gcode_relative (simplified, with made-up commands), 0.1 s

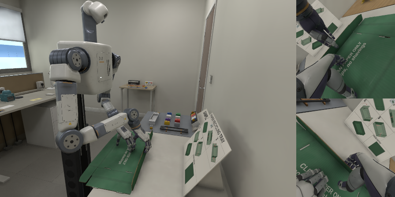R 351 -30 66, -25 -5 -97, 95 18 -25, 58, tips 15 12 124, 21 86 126, 4 84 125, -12 82 122, -27 85 109. L 234 16 17, -1 0 -100, -94 34 1, 96, tips 15 12 123, 21 -105 124, 4 -104 125, -13 -107 122, -28 -104 102. Base. Camera 558 -808 588, -20 94 -26, 98 21 3

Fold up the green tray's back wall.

T1 G91 G1 X-8.0 Y0.0 Z-3.4 A0.5 B-1.8 C0.1 S41.2
T2 M100 (middle) -0.2 -1.9 -0.1
